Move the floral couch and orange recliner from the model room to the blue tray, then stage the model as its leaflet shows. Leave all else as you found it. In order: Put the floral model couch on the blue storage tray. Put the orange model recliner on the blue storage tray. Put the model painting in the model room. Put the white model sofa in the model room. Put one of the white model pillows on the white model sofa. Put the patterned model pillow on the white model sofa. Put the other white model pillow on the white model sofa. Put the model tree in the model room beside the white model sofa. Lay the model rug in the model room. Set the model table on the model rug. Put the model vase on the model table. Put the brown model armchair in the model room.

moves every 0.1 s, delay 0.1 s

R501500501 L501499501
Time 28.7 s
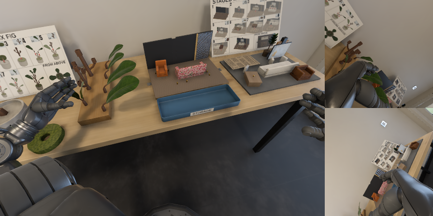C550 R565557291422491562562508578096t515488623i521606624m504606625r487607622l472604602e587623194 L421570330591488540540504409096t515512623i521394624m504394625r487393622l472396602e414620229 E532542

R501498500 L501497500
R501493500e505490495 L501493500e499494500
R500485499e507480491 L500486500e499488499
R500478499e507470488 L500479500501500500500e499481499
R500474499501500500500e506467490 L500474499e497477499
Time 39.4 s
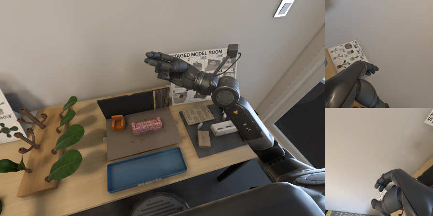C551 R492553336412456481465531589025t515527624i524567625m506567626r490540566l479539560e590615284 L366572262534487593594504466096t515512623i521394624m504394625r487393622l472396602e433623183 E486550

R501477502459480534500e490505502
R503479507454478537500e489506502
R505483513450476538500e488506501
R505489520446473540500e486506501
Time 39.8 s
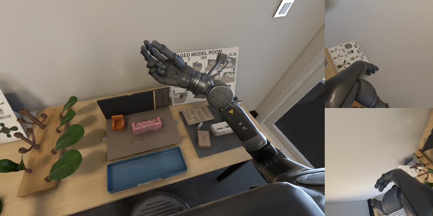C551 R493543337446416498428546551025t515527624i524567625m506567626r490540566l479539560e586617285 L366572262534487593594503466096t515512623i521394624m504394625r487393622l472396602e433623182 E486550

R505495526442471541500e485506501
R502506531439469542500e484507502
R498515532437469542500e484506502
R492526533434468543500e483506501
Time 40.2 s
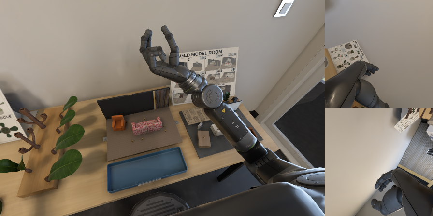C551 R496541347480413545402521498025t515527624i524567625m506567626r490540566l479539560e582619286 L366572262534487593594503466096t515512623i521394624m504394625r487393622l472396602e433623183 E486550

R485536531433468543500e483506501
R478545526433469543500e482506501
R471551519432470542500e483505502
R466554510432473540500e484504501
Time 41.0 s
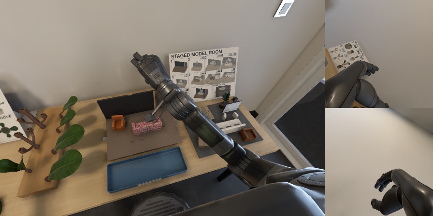C551 R477580361453536580458410516025t515527624i524567625m506567626r490540566l479539560e570622287 L367572262534487593594504466096t515512623i521394624m504394625r487393622l472396602e433623182 E486550

R488576491444495510500e506497502
R500579493450499503500e511496503
R509577491455502499500e514495502
R513568489460503497500e513495502
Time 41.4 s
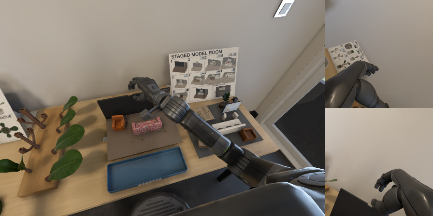C551 R470609356438571535469438572025t515527624i524568625m506567626r490540566l479539560e571622287 L367572262534487593594503466096t515512623i521394624m504394625r487393622l472396602e433623183 E486550

R515558487464504496500e512495502
R514548487469504496500e509496502
R513538488475503496500e508497502
R511529490481503497500e506497502
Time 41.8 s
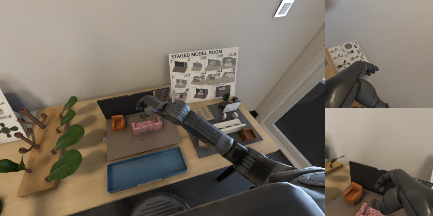C551 R475634349443582497472483594025t515527624i524567625m506567626r490540566l479539560e576620287 L366572262534487593594504466096t515512623i521394624m504394625r487393622l472396602e433623183 E486550

R508519492487502498500
R505511496492501499500
R503505499496500499500
R501501501
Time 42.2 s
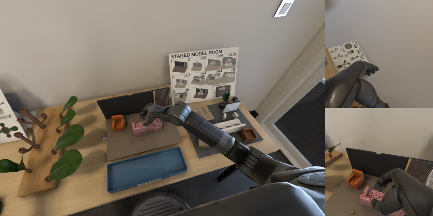C551 R478641345444582486474499596025t515527624i524567625m506567626r490540566l479539560e577620287 L366572262534487593594503466096t515512623i521394624m504394625r487393622l472396602e433623182 E486550

hold
hold
R505507502
R509515503500499500500
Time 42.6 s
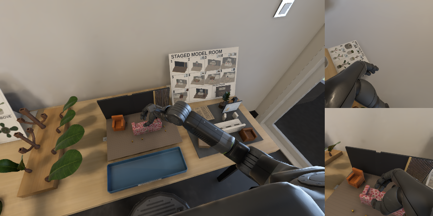C551 R478641345445582485474500596025t515527624i524568625m506567626r490540566l479539560e577619288 L367572262534487593594504466096t515512623i521394624m504394625r487393622l472396602e433623182 E486550

R510523503
R507524502500499500500
R503522501
R502518501
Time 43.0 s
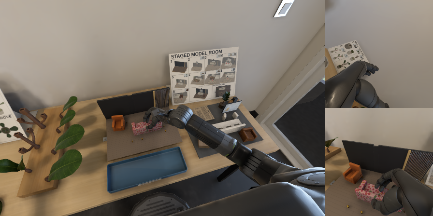C551 R481649346445582484473500596025t515527624i524568625m506567626r490540566l479539560e579620286 L366572262534487593594504466096t515512623i521394624m504394625r487393622l472396602e433623182 E486550

R500510501
R500504501
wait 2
Rt500505500i500495500m500494500
hold
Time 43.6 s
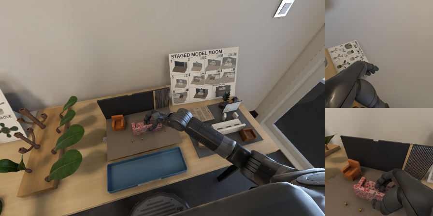C551 R481653346445582484472500596025t515527624i524567625m506567626r490540566l479539560e579621284 L366572262534487593594504466096t515512623i521394624m504394625r487393622l472396602e433623183 E486550

Rt500505500i500495500m500494499
Rt500505500i500495500m500494499
Rt500504500i500495500m500494500
Rt500504500i500495500
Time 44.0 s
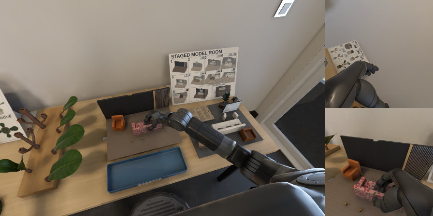C551 R481653346445582484473500596013t515532624i524562625m506560625r490540566l479539560e579621284 L366572262534487593594504466096t515512623i521394624m504394625r487393622l472396602e433623182 E486550

Rt499500500i500495500m500501500
hold
Rt500509497i499497498m499494497r500500499l500500499
Rt502517494i498494497m499490496r500500497l500500497
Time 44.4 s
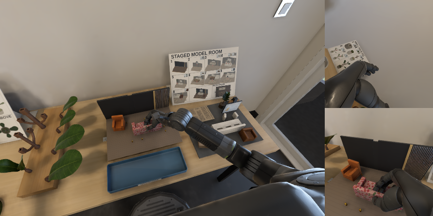C551 R481653346445582484473500596010t515533625i524557626m507559625r490540566l479539560e579621284 L366572262534487593594504466096t515512623i521394624m504394625r487393622l472396602e433623182 E486550

Rt503522492i498491496m499489496l501500497
Rr500500497
Rr500500497l501501498
Rr500500497l501500498
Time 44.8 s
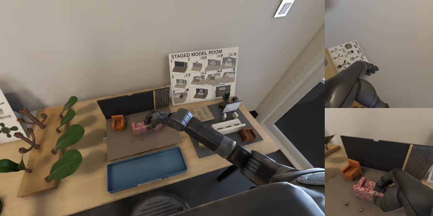C551 R481653346445582484472500596007t515535624i524557625m506557625r490540562l479540556e579621284 L366572262534487593594504466096t515512623i521394624m504394625r487393622l472396602e433623183 E486550

Rr500500497l500500498
Rr500500497l500500498
hold
R501498501r500501497l500501498
R500490501
R499480498
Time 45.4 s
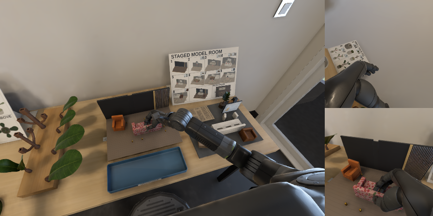C551 R481653346445582484472500596007t515535624i524557625m506557625r491540558l479540553e579621284 L366572262534487593594504466096t515512623i521394624m504394625r487393622l472396602e433623182 E486550

R495477485t502520493m500490495r499501499l500501499
R491482469
R487490455
R485493448r500502499
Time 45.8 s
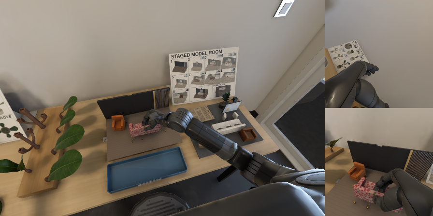C551 R479646338445582484473500596006t515535624i524557625m507557625r490541557l478542552e579621283 L366572262534487593594504466096t515512623i521394624m504394625r487393622l472396602e433623182 E486550

R484496446500501500500e494514470
R484497446
R484498447
R484498447
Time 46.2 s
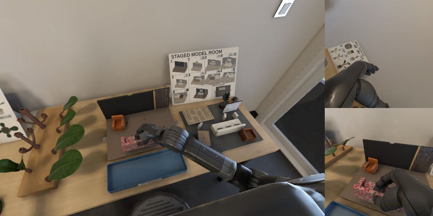C551 R473644318445582485474500596006t515535624i524557625m507557625r490543556l478542551e577626272 L366572262534487593594504466096t515512623i521394624m504394625r487393622l472396602e433623183 E486550

R485497449
R486497453
R489498460
R491501468
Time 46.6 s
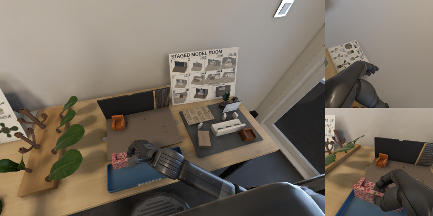C551 R468643299445582485474500596006t515535624i524557625m507557625r490543556l478542551e572631259 L366572262534487593594503466096t515512623i521394624m504394625r487393622l472396602e433623183 E486550

R494507478
R496511488
R499510496e503500495
Re503500499
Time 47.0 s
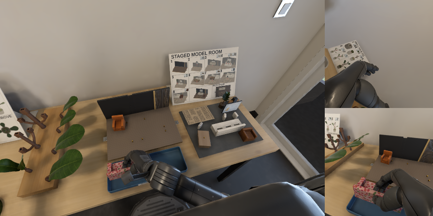C551 R465646291445582485474500596006t515535624i524557625m507557625r490543556l478542551e570632251 L367572262534487593594503466096t515512623i521394624m504394625r487393622l472396602e433623183 E486550

hold
hold
hold
R501499501501501500500
R501499500503501499500
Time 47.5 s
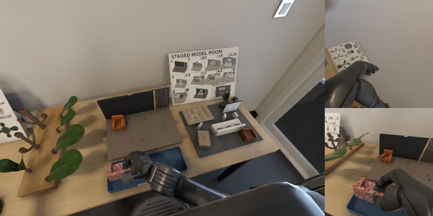C551 R465647291445582485474500596006t515535624i524557625m507557625r490543556l478542551e570632251 L367572262534487593594504466096t515512623i521394624m504394625r487393622l472396602e433623183 E486550

R500499499505501498500t502519493m499489495
R500500499505500498500
R499501500504500498500
R500503501
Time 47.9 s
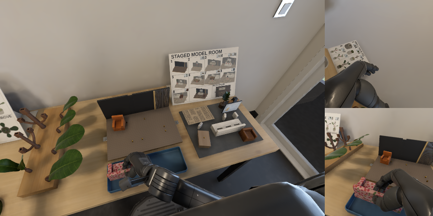C551 R465647291447584490474495597006t516535624i524557625m507556626r490543556l478542551e570632250 L367572262534487593594503466096t515512623i521394624m504394625r487393622l472396602e433623183 E486550

R500505501
R501506501
R501506501
R501505501
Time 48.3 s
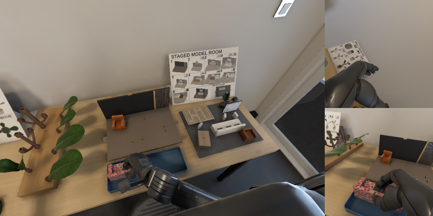C551 R465649291447585491474494596006t516535624i524557625m507556626r490543556l478542551e570632249 L367572262534487593594503466096t515512623i521394624m504394625r487393622l472396602e433623183 E486550

R501506501
R501506501
R501506502
R501505502
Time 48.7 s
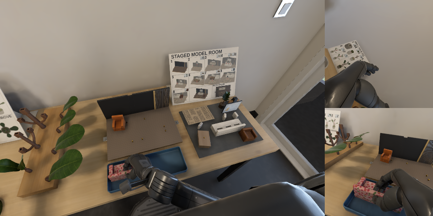C551 R465651291447585491474494596006t516535624i524557625m507556626r490543556l478542551e570632248 L367572262534487593594503466096t515512623i521394624m504394625r487393622l472396602e433623183 E486550

R501505501
R501505501
R500506501t501519493m499489494e502500501
R500506501e502500501
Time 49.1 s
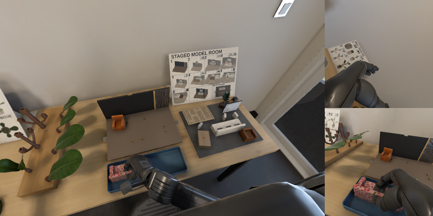C551 R465654291447585491474494596006t516535624i524557625m507556626r490543556l478542551e571631248 L367572262534487593594503466096t515512623i521394624m504394625r487393622l472396602e433623183 E486550

R501506501e502500500
R501505501e502499498
R501504501e501499499
R501499501e500500499
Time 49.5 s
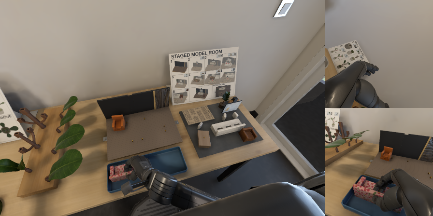C551 R465656291447584491474494596006t516535624i524557625m507556625r490543556l478542551e571631248 L367572262534487593594504466096t515512623i521394624m504394625r487393622l472396602e433623183 E486550

hold
hold
hold
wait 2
Rt500514496i499494498m499491496
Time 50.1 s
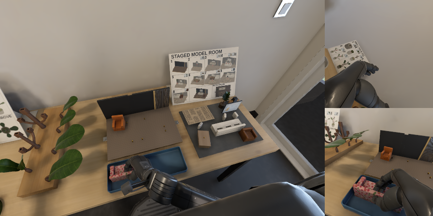C551 R465655291447585491474494596008t516534625i524558626m507557626r490543556l478542551e571631248 L367572262534487593594504466096t515512623i521394624m504394625r487393622l472396602e433623183 E486550

Rt500505499i500498500m499497499
Rt500499500i500501500m500501500
Ri500501500m500501500
Rt500499499i500502499m500502499
Rt500498500i500502500m500502500
Rt500495500i500506500m500507500r500499501l500499501
Rt500494500m500507500r500499502l500498504
Rt500497500r500498506l500499503
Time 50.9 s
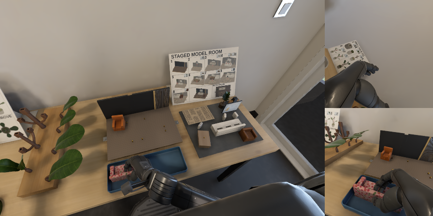C551 R465655291447585491474494596017t516530625i524562625m507562626r490542556l478541552e571631248 L367572262534487593594503466096t515512623i521394624m504394625r487393622l472396602e433623183 E486550

Rr500499504l501498503
Rl501499504
Rt499501500r500498503l501499504
Rr500498503l500501503
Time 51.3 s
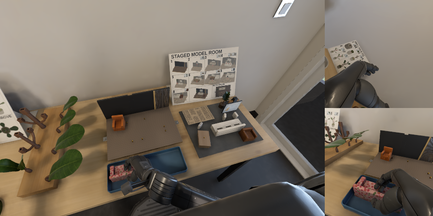C551 R465655291447585491474494596022t516528624i524565625m507566625r490541561l479539556e571631248 L367572262534487593594503466096t515512623i521394624m504394625r487393622l472396602e433623183 E486550

Rr500499503l500500502
hold
Rr500501501
Rr500501501
Rr500501501
R500494501t500494500i500506500m499505500
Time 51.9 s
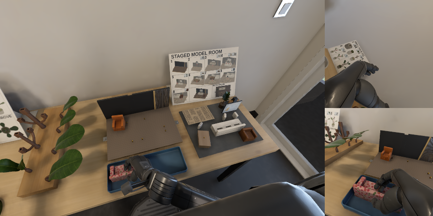C551 R465655291447585491474494596022t515529624i524565625m507566625r490540565l479539560e571631248 L367572262534487593594503466096t515512623i521394624m504394625r487393622l472396602e433623183 E486550

R500483501t500489500i500511500m499511500
R499472505502498499500t500484500i500516500m500515500
R496466512506494496500t500483500i500517500m500517500
R493470518509491493500t500485500i500515500m500515500
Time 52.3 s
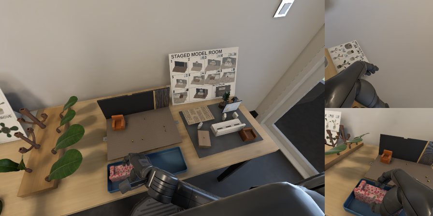C551 R465647292449586492472492596053t515513625i524581626m506581625r490540566l479539560e569632251 L367572262534487593594504466096t515512623i521394624m504394625r487393622l472396602e433623183 E486550

R491479523512488491500m500509500
R490490524512487491500
R490496525513487491500e493494541
R491499524513487491500e494493538
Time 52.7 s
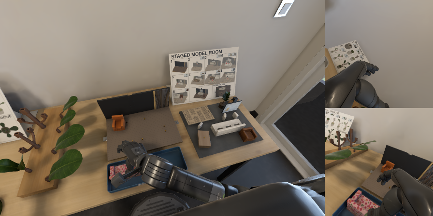C551 R462642300459591498458483589071t515504625i524590626m506590625r490540566l479539560e565632262 L367572262534487593594503466096t515512623i521394624m504394625r487393622l472396602e433623183 E486550

R491500525514487490500e494491537
R490500524513487490500
R490499525513487491500
R490499524513487491500
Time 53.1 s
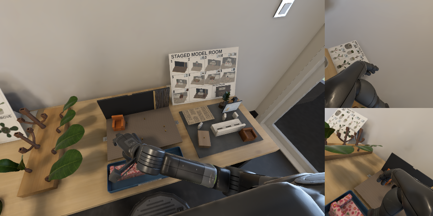C551 R458642310471595510439474575071t515504625i524590625m506590625r490540566l479539560e562627278 L367572262534487593594504466096t515512623i521394624m504394625r487393622l472396602e433623183 E486550

R491500524513487491500
R490500524513487491500
R491500524513487491500
R491500524513487491500
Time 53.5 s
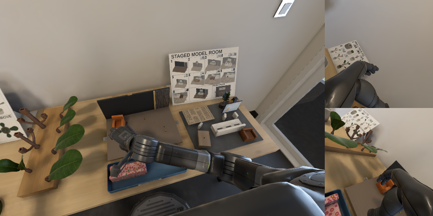C551 R455642318479596521426471560071t515504625i524590625m506590625r490540566l479539560e560624287 L367572262534487593594503466096t515512623i521394624m504394625r487393622l472396602e433623183 E486550

R491500524513487490500
R490500524513486490500
R491500524513487491500
R491501523513487491500
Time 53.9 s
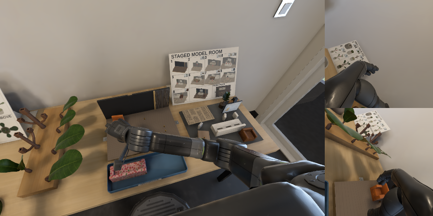C551 R451642328487592536412473538071t515504625i524590625m506590625r490540566l479539560e556617298 L367572262534487593594503466096t515512623i521394624m504394625r487393622l472396602e433623182 E486550

R491501524513487491500
R491500524513486491500
R491500524513487491500
R492501523513487491500e492479521
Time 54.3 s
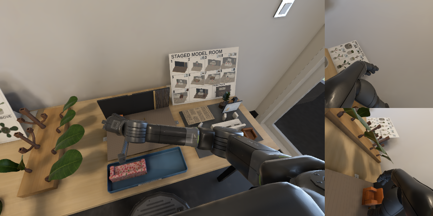C551 R448642336491587548405478521071t515504625i524590625m506590625r490540566l479539560e554612304 L367572262534487593594503466096t515512623i521394624m504394625r487393622l472396602e433623182 E486550

R492501523513487490500
R492501524513487490500
R491501524512487491500
R492501523512487491500
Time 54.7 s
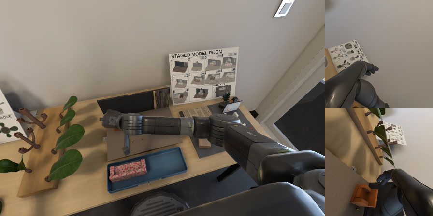C551 R444643346492578562400491499071t515504625i524590625m506590625r490540566l479539560e550602313 L367572262534487593594503466096t515512623i521394624m504394625r487393622l472396602e433623182 E486550

R493501521512488492500
R495500516509491494500
R498500509
hold
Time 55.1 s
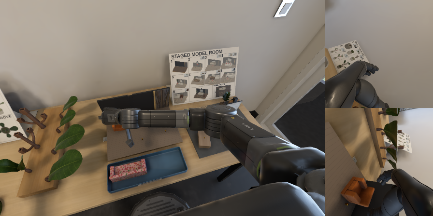C551 R441643353490570570401500486071t515504625i524590625m506590625r490540566l479539560e547597316 L367572262534487593594503466096t515512623i521394624m504394625r487393622l472396602e433623182 E486550

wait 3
R501500500
R502500499
hold
hold
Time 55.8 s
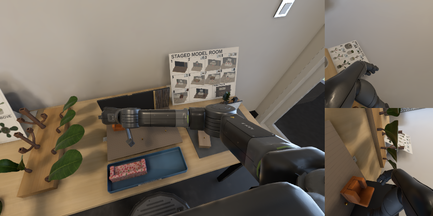C551 R441643352490570570401500486071t515504625i524590625m506590625r490540566l479539560e547597316 L367572262534487593594503466096t515512623i521394624m504394625r487393622l472396602e433623182 E486550

hold
R501510501
R501521501
R501530501500499499500
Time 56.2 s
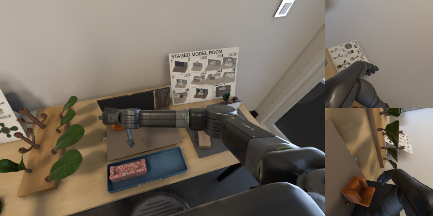C551 R442646352490571570401500486071t515504625i524590625m506590625r490540566l479539560e547599315 L367572262534487593594503466096t515512623i521394624m504394625r487393622l472396602e433623182 E486550

R500529501
R500525500
R501521500
R501512500
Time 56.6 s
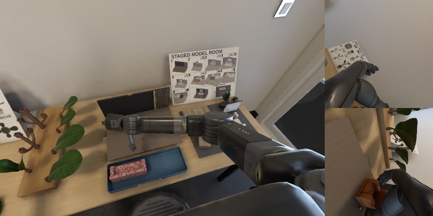C551 R442656352490570570401501486071t515504625i524590625m506590625r490540566l479539560e545602313 L367572262534487593594503466096t515512623i521394624m504394625r487393622l472396602e433623182 E486550

hold
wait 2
Rt500502500i500498500m500497500
Rt500508500i500492500m500492500
Rt500511500i500488500m500488500
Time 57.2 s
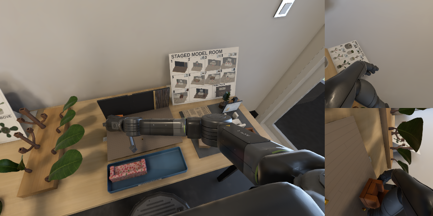C551 R442658352490570570401501485071t515504625i524590625m506590625r490540566l479539560e545604311 L367572262534487593594503466096t515512623i521394624m504394625r487393622l472396602e433623182 E486550

Rt500511500i500489500m500490500
Rt500498500i500495500m500495500
Rt501504500i499499500m500499500
Rt501514499i499496500m500496499r500500498l500501498
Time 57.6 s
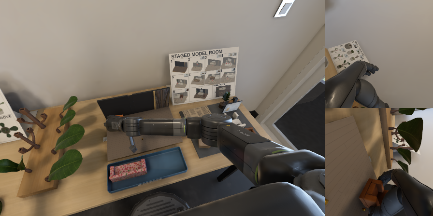C551 R442658352490570570401501485055t515510625i524580626m506580626r490540566l479539560e545603311 L367572262534487593594503466096t515512623i521394624m504394625r487393622l472396602e433623182 E486550

Rt502523497i499493499m500492498r500500497l501500497
Rt501522497i499491499m500490498l501501497
Rt501523496i499487498m500487497r500500497l501501497
Rr500500497
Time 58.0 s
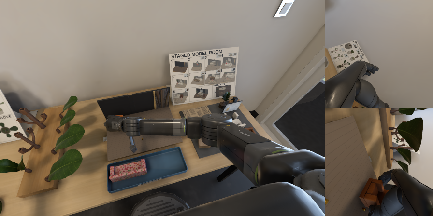C551 R442658352490570570401501485053t515513625i524580626m506580626r490540563l479540557e545603311 L367572262534487593594503466096t515512623i521394624m504394625r487393622l472396602e433623182 E486550

Rl500500498
Rr500500497l500500498
hold
R501493500m499488497r500501497l500501498
R502482500
R511475494
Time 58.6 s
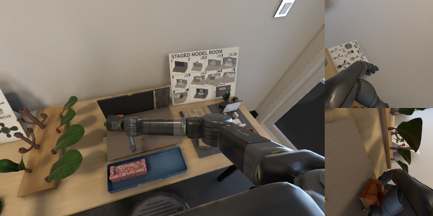C551 R442655352490570570401500485052t515512624i524580625m506580625r491541557l479541552e546603312 L367572262534487593594503466096t515512623i521394624m504394625r487393622l472396602e433623182 E486550

R526480482499499500500r499501499l500501499
R541488470499498500500e547501500
R549494464500497500500e553503494
R551497462500497500500r500501499l500500499e554504489
